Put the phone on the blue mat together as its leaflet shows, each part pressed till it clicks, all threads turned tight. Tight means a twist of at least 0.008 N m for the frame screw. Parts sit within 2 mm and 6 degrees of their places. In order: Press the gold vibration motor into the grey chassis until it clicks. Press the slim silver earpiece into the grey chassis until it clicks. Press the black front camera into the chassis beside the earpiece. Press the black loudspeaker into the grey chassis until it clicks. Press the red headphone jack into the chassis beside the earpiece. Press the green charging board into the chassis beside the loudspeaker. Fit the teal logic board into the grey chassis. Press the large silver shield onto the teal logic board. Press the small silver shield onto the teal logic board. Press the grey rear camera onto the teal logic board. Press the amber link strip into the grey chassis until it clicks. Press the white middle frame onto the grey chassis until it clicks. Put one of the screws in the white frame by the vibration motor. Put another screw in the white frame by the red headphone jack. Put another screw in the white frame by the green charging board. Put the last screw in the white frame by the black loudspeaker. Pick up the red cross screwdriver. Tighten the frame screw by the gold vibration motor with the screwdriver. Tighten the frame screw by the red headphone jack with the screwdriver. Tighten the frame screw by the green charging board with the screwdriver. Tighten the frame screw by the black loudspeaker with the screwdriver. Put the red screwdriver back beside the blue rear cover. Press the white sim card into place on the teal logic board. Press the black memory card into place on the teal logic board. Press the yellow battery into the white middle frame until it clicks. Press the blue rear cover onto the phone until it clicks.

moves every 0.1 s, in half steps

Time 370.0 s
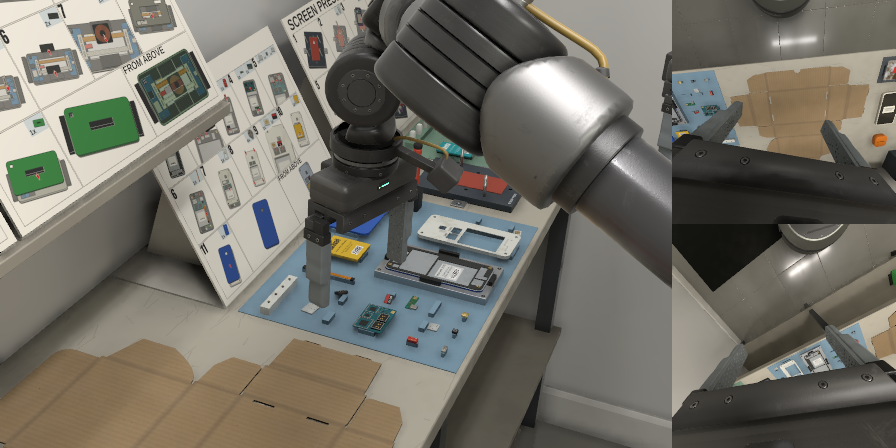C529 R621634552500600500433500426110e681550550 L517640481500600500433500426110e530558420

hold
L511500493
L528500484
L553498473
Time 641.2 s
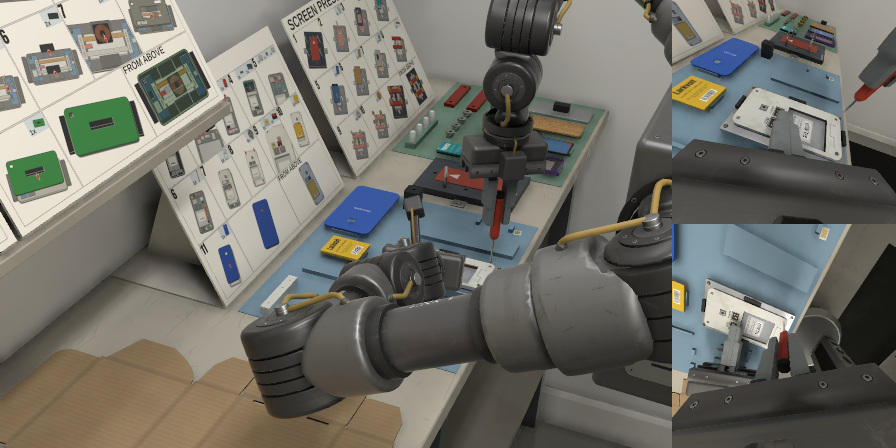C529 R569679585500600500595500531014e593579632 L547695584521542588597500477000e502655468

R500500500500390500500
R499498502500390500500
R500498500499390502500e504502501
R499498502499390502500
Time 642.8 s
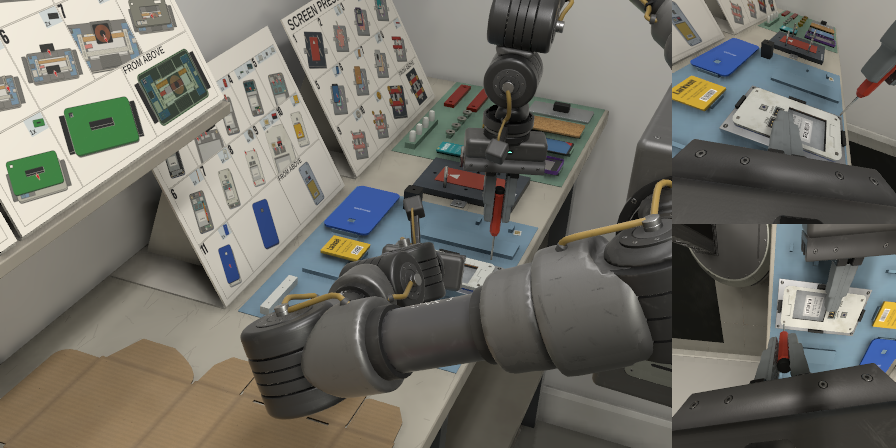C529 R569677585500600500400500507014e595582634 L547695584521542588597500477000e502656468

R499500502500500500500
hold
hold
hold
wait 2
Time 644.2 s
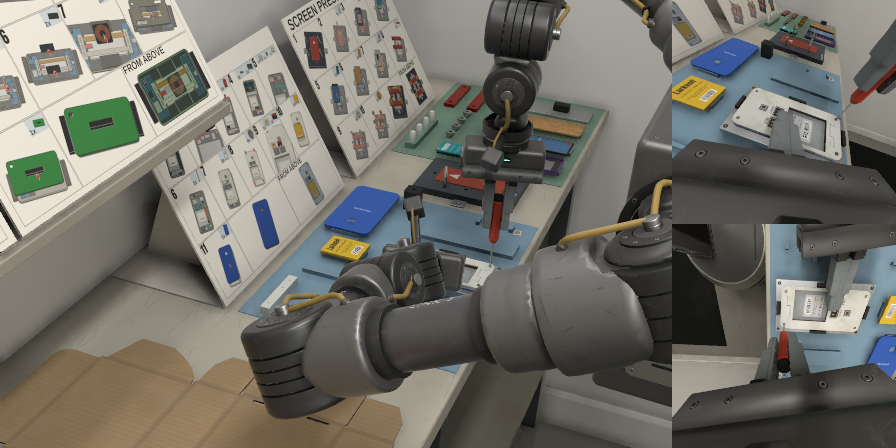C529 R569680585500600500402500521014e593585634 L547695584521542588597500477000e502655468

R499502502500606500500
R499502502500612500500
R499502502500612500500e500494497
R499502502500612500500
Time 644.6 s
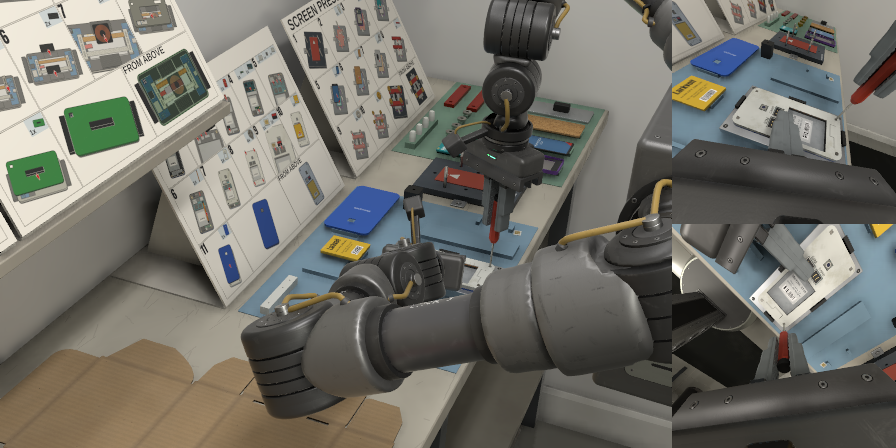C529 R569680585500600500447500585014e593584634 L547695584521542588597500477000e502655468

R499502502500612500500
R500502500500610500500e498494496
R500502500500610500500
R499502502500612500500e497492495
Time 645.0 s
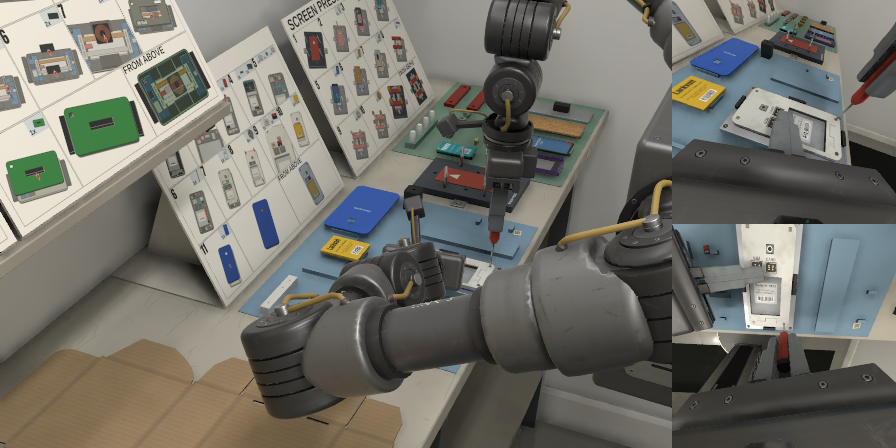C529 R570680585500600500523500597014e593582633 L547695584521542588597500477000e502656468

R499502502500612500500
R499502502500610500500
R499502502500612500500e498492496
R499502502500610500500
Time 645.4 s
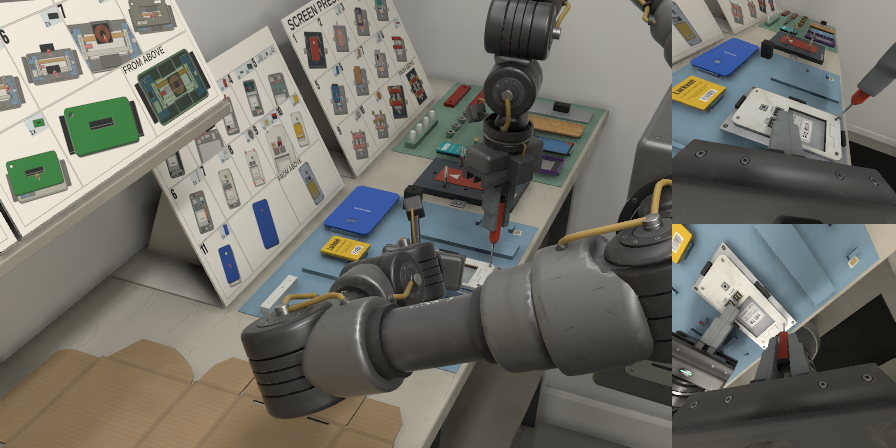C529 R570680585500600500586500552014e593581633 L547695584521542588597500477000e502655468

R497502500500610500500
R497502500500612500500e497494497
R499502502500612500500
R499502502500612500500e498492496
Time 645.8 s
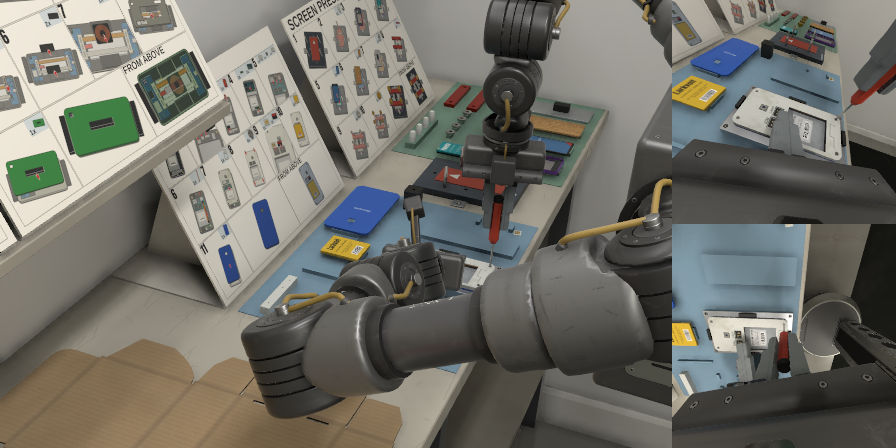C529 R570680585500600500597500475014e592580632 L547695584521542588597500477000e502655468

R499502502500610500500
R499502502500610500500
R499502502500612500500e498492496
R499502502500612500500
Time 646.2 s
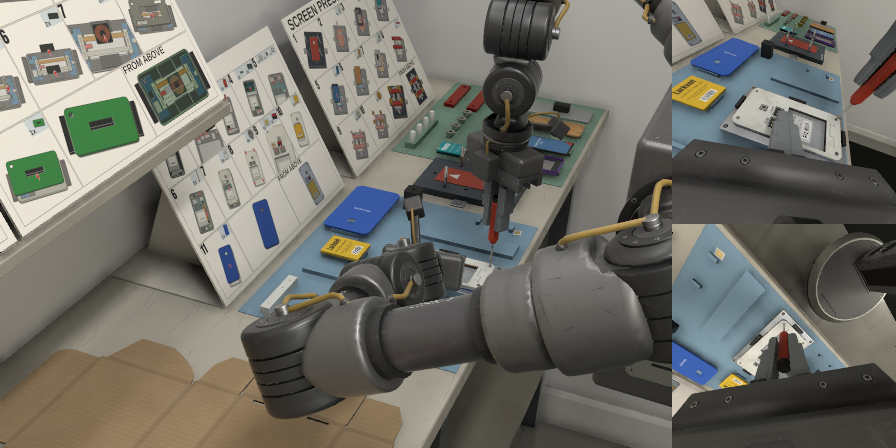C529 R569680585500600500550500414014e592578631 L547695584521542588597500477000e502655468

R499502502500612500500
R499502502500604500500e497492495
R499498502500566500500
R499496502500518500500
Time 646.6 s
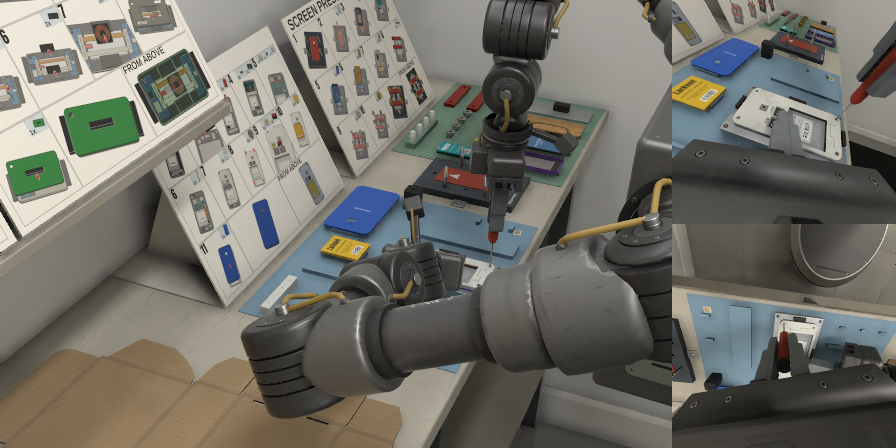C529 R569680585500600500494500400014e592576630 L547695584521542588597500477000e502655468

R499496502500462500500
R500496500500418500500
R500498500500396500500
R499498502500390500500e503502503
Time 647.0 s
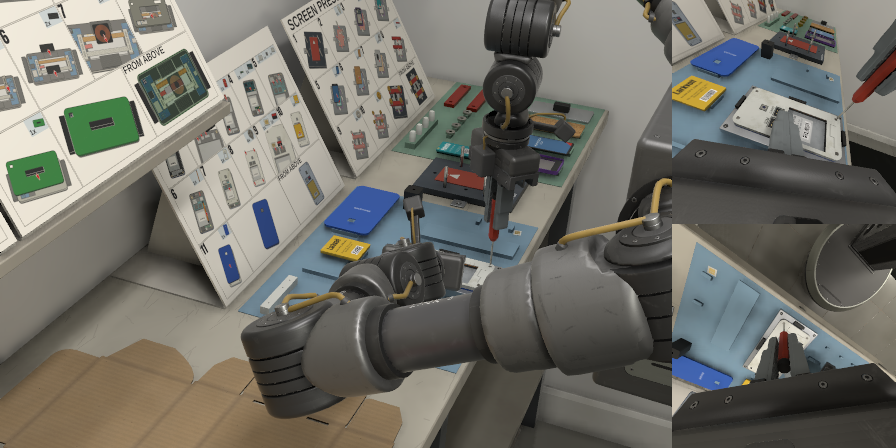C529 R569679585500600500549500413014e592577631 L547695584521542588597500477000e502655468

R499500502500390500500
R499498502500390500500
R500498500500392500500e502504504
R499498502500390500500
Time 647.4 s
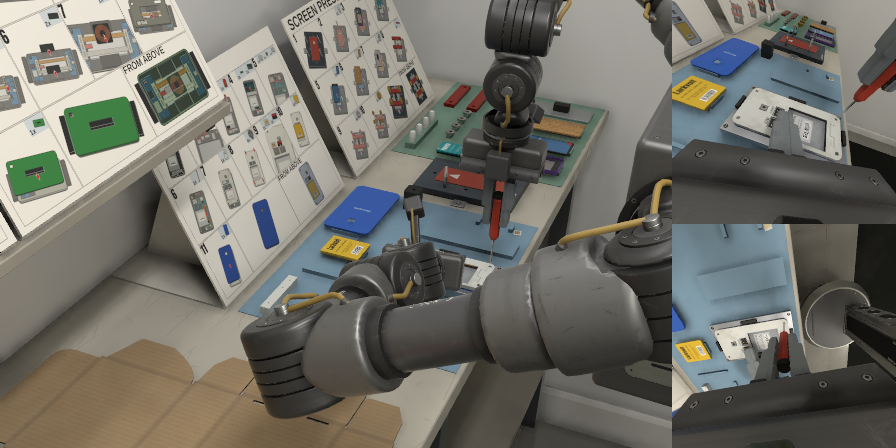C529 R569679585500600500596500473014e593578631 L547695584521542588597500477000e502655468

R499500502500390500500e500500500
R499500502499392502500
R498498499499390502500
R500498500500390500500
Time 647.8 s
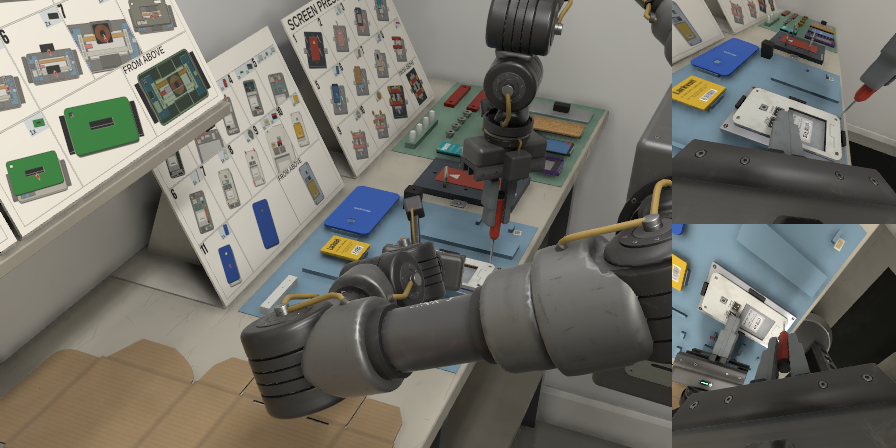C529 R569678585500600500587501549014e594579632 L547695584521542588597500477000e502655468

R499500502500390500500e498502499
R499500502500390500500
R499498502500390500500
R500498500500390500500
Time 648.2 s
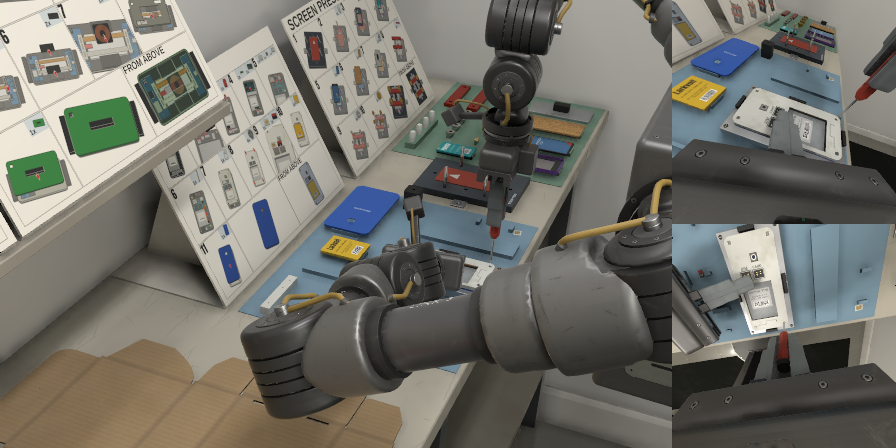C529 R569678585500600500526500596014e594580633 L547695584521542588597500477000e502655468

R500498500500392500500e502502504
R500500500500392500500
R499498502499390502500
R499498502500390500500e502502501
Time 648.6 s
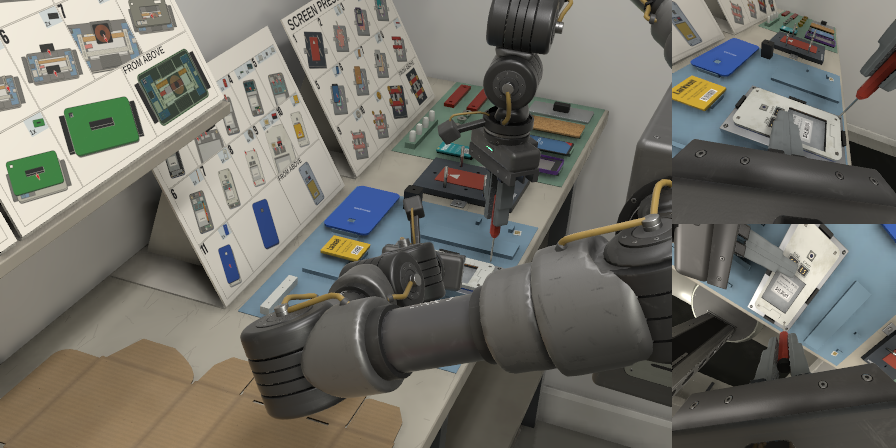C529 R569678585500600500451500587014e594582633 L547695584521542588597500477000e502655468

R500498503500390500500
R500498500500390500500
R500500500500390500500e502504504
R499500502500398500500
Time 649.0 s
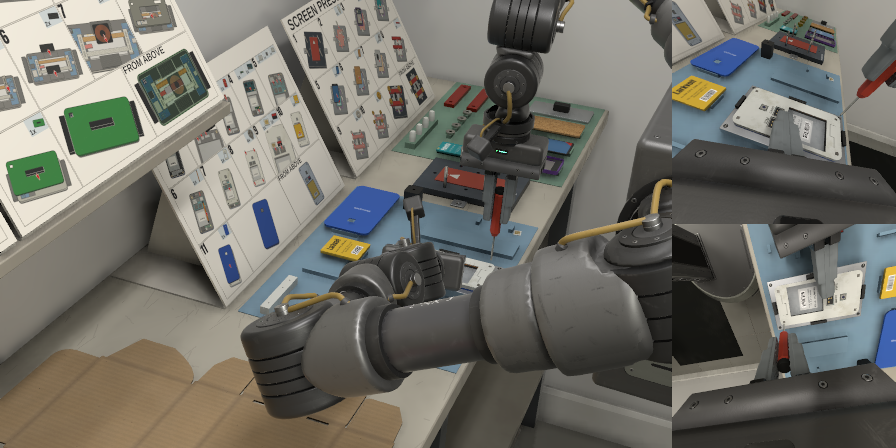C529 R570677585500600500404500527014e594582634 L547695584521542588597500477000e502655468

R499500502500434500500
R499500502500474500500
hold
hold
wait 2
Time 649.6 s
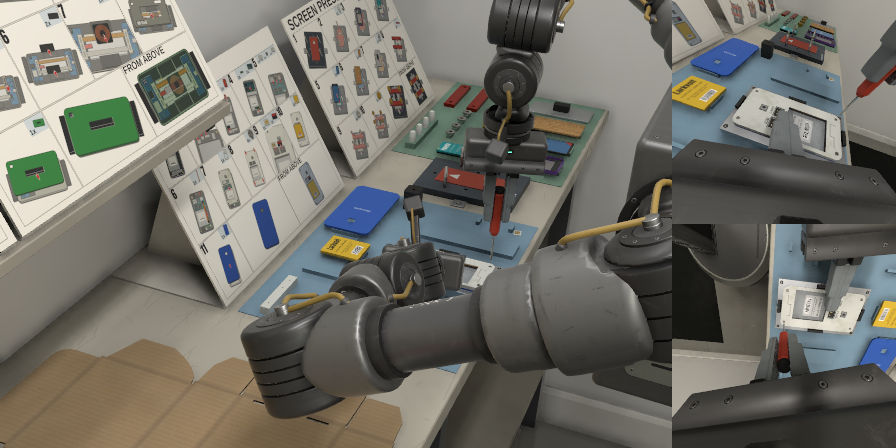C529 R569677585500600500400500508014e594583634 L547695584521542588597500477000e502655468

hold
R500510500498496499500
R500518500500494500500
R499516502500496500500
R499508502
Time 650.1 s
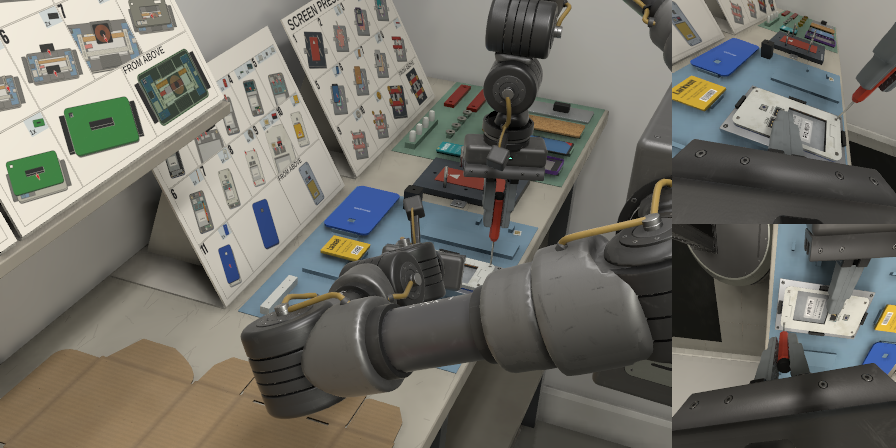C529 R570680585500600500400500505014e593585634 L547695584521542588597500477000e502655468

R499504502
R500504500500508500500
R500504500500544500500e497496497
R500504500500584500500
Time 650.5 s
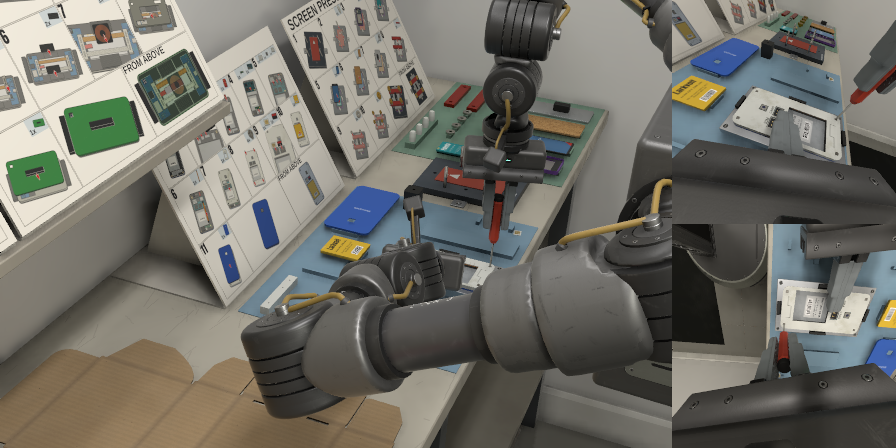C529 R570680585500600500401500516014e593585634 L547695584521542588597500477000e502655468

R499504502500606500500
R497504500498610499500e498496496
R497504500498610499500
R499504502500612500500
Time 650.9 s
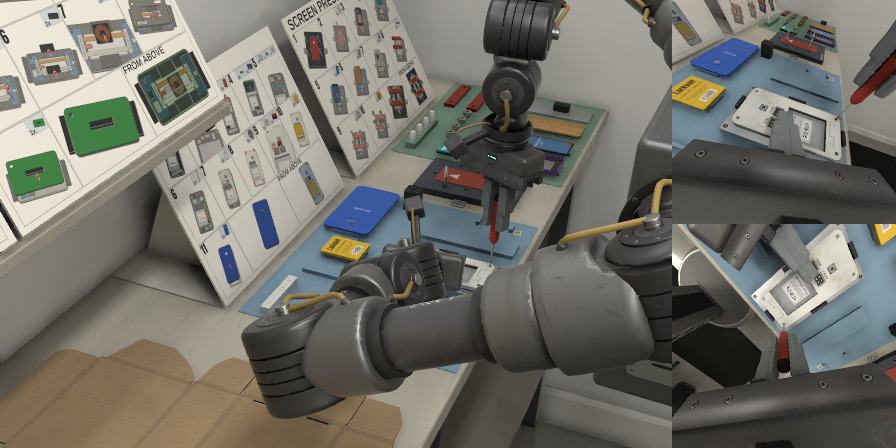C529 R569680585500600500441500580014e593584634 L547695584521542588597500477000e502655468

R500504500500610500500e500496500
R500504500500610500500
R497504500500612500500
R497504500500612500500e497494497
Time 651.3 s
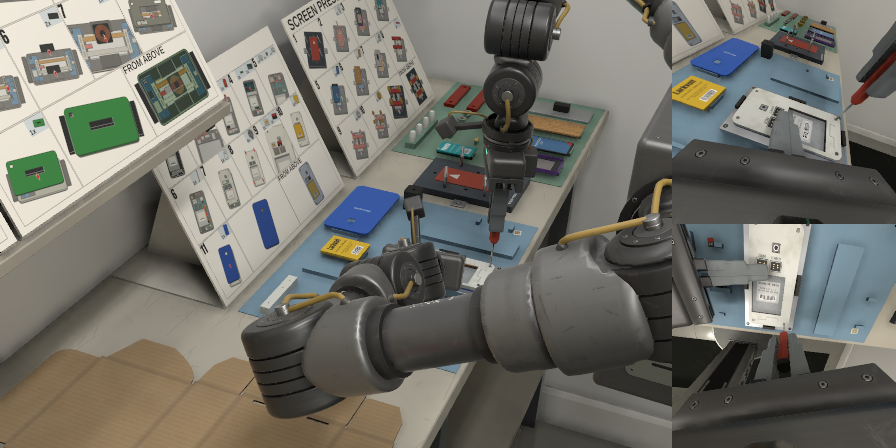C529 R569680585500600500515500599014e593583633 L547695584521542588597500477000e502655468

R499504502500610500500
R499504502499610502500
R499504502500612500500e500494500
R497504500500612500500
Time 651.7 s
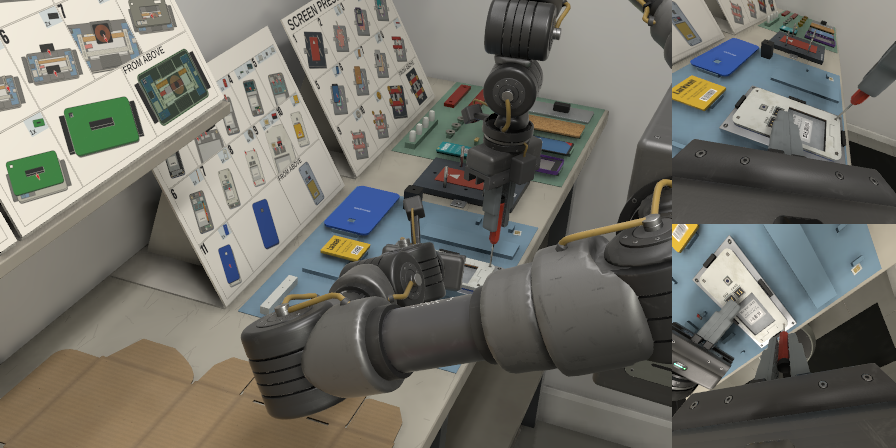C529 R569680585500600500581500559014e593581633 L547695584521542588597500477000e502655468

R497504500500610500500
R497504500500610500500e497496497
R499504502499612502500
R499504502499610502500e500492497
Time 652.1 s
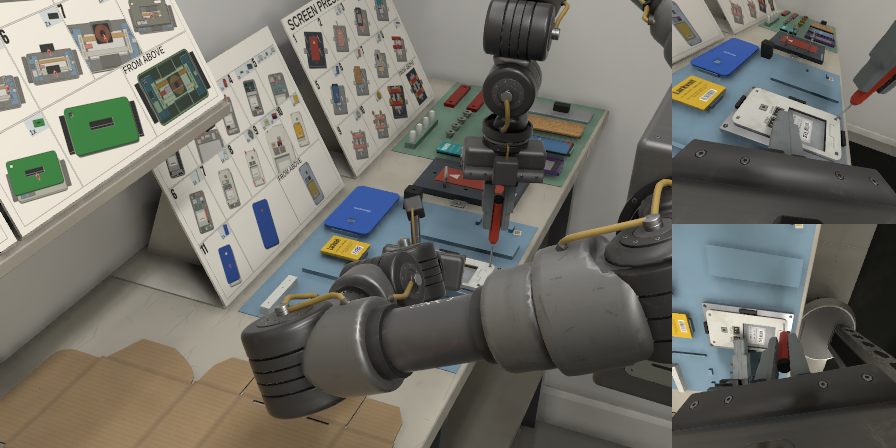C529 R569680585500600501599500485014e592580632 L547695584521542588597500477000e502655468

R499504502500612500500
R497504500498612499500
R497504500500610500500e498494499
R499504502500610500500
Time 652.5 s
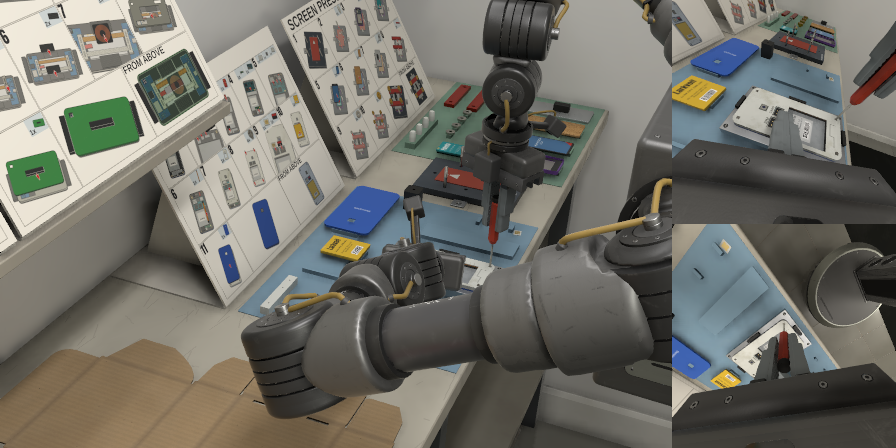C529 R569680585500600500559500419014e592578631 L547695584521542588597500477000e502655468

R499504502500612500500
R499502502500604500500e500494497
R499500502500566500500
R499496502500520500500
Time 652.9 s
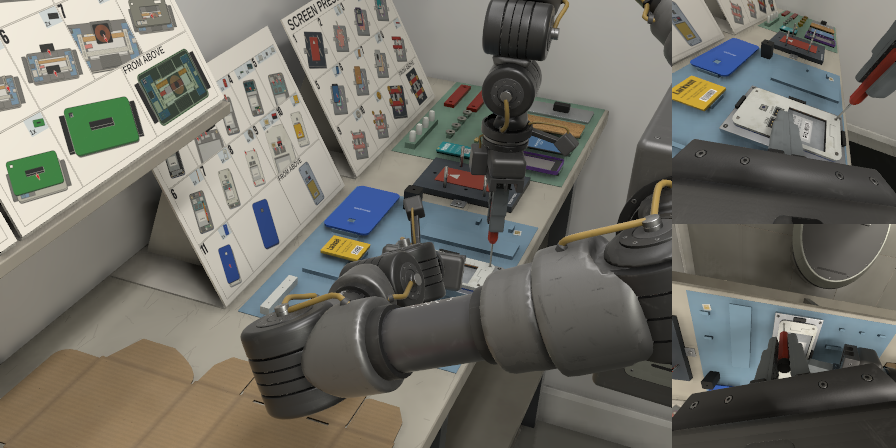C529 R569680585500600500495500400014e592577630 L547695584521542588597500477000e502656468

R499494502499460502500
R499496502499416502500e504500501
R500498500500394500500
R499498502500392500500
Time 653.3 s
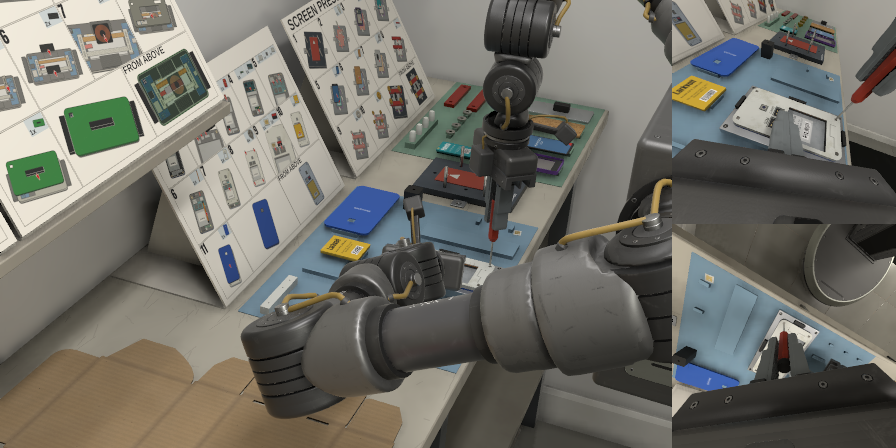C529 R569679585500600500541500409014e592577631 L547695584521542588597500477000e502655468

R497498500500392500500
R499498502500390500500e502502501
R500498500502390501500
R500498500500390500500
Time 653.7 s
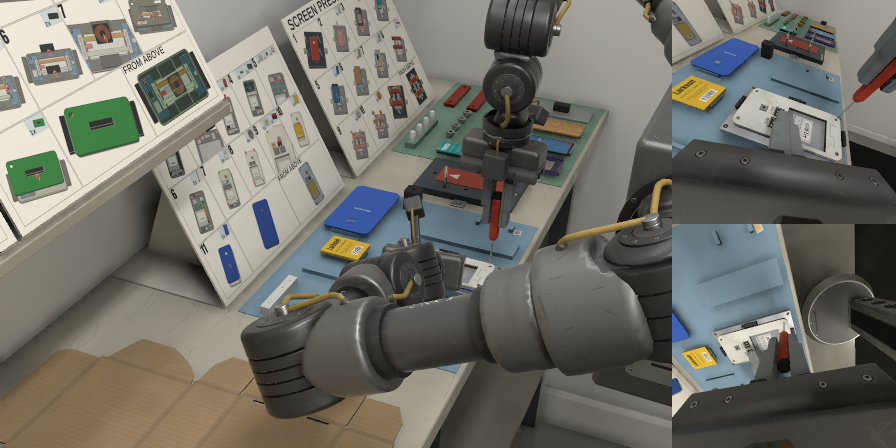C529 R569679585500600500593500464014e593578631 L547695584521542588597500477000e502656468

R499496502500390500500e503504503
R499498502500390500500
R500498500500390500500
R500498500500390500500e502502501
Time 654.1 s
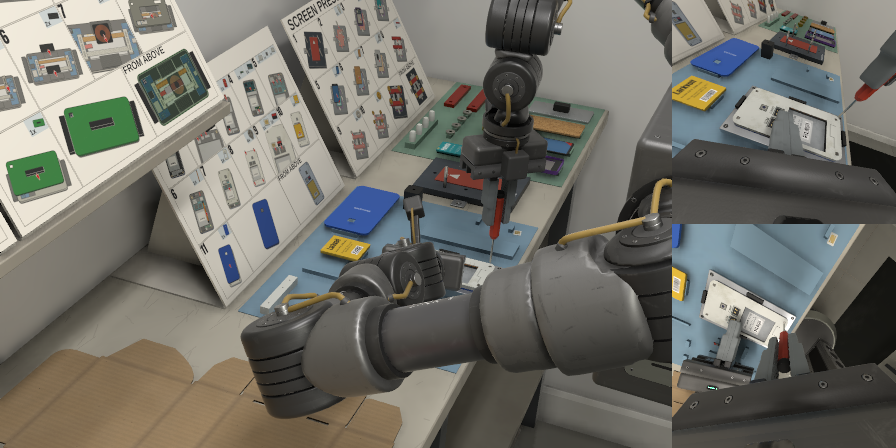C529 R569678585500600500591500541014e593579632 L547695584521542588597500477000e502655468

R499498502500390500500
R499498502500390500500
R500498500500390500500e503504505
R500498500499398502500
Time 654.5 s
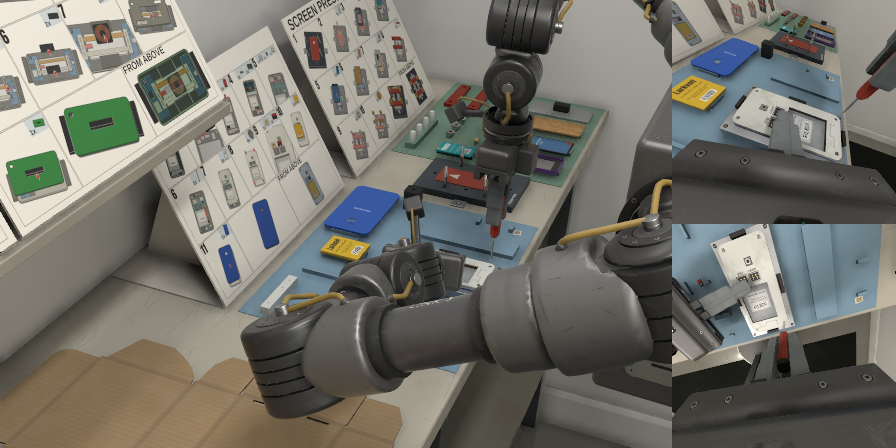C529 R569678585500600500536500593014e594580633 L547695584521542588597500477000e502655468

R499498502500434500500
R499500502500474500500
hold
hold
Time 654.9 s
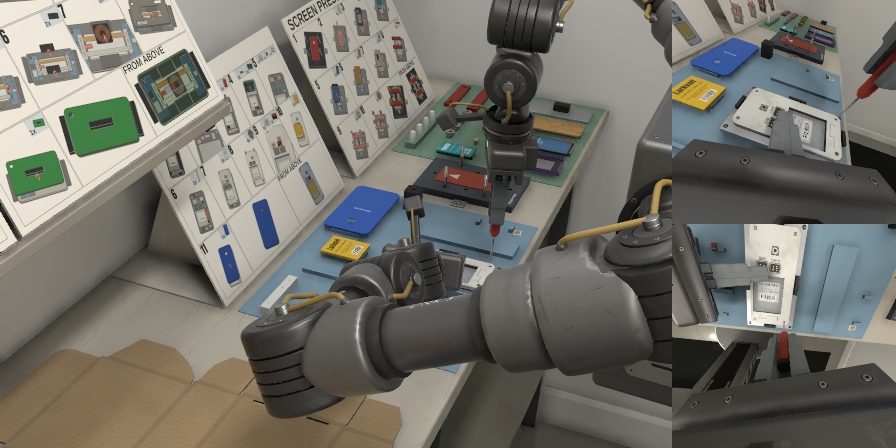C529 R569677585500600500507500600014e594581633 L547695584521542588597500477000e502655468

R500502500500500500500
hold
hold
R499500502
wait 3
R500508500498496499500
